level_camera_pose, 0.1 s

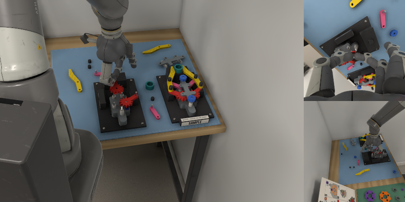R -85 759 850, 2 100 -1, 34 0 94, 0, tips 0 -14 157, 30 94 176, 0 9 159, -30 97 176. Base. Camera 1658, 4 71 70, 100 -5 0
R479690462502600499534500594000t500500500i500500500m500500500r500500500 B500500500

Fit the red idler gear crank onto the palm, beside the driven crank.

R475689458502600500498500600000t500507497m500488494
